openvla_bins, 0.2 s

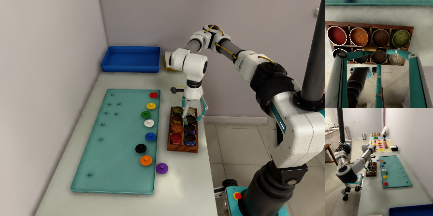R 128 52 991, 1 73 68, 53 -58 62, 53, tips 0 -33 199, 29 17 199, -29 17 199. Base. Camera 753, 0 -74 -67

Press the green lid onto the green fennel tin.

128 122 123 128 128 128 78 128 128 128 128 128 128 128 128 128 128 128 128
